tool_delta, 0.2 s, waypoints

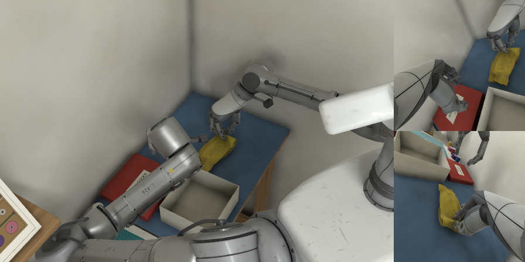R 74 1095 1011, 2 100 0, -95 2 -30, 0, tips 17 42 134, 26 56 136, 4 55 135, -11 54 132. L -96 1015 849, 0 100 0, 33 0 -94, 49, tips 13 -19 134, 25 -84 135, 6 -83 135, -11 -84 131. Base. Camera 1132, -1 73 68, 100 1 0

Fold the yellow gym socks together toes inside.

R500496495501500500534t496479500i500522500m501521500r500525500 L500500500500500499512t499506500i500495500m500494500r500494500 B500500500
